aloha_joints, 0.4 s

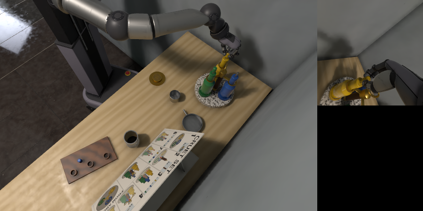R joints 89 23 91 57 63 57 -138, 709 -91 219, 8 1 -100, 100 0 8, 5, tips 12 31 104, 20 48 105, 5 48 105, -8 36 46. Torso joints 837. Base. Camera 614 -680 873, -13 40 -91, 95 32 0
[1.557, 0.403, 1.592, 0.994, 1.097, 0.994, -2.408, 0.06, 0.012, 0.031, 0.104, 0.020, 0.048, 0.105, 0.005, 0.048, 0.105, -0.008, 0.036, 0.046, 0.837, 0.000, 0.000, 0.000]

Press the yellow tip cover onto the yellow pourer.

[1.550, 0.406, 1.588, 0.998, 1.092, 0.985, -2.402, 0.13, 0.013, 0.027, 0.104, 0.021, 0.050, 0.106, 0.005, 0.052, 0.106, -0.008, 0.036, 0.046, 0.837, 0.000, 0.000, 0.000]
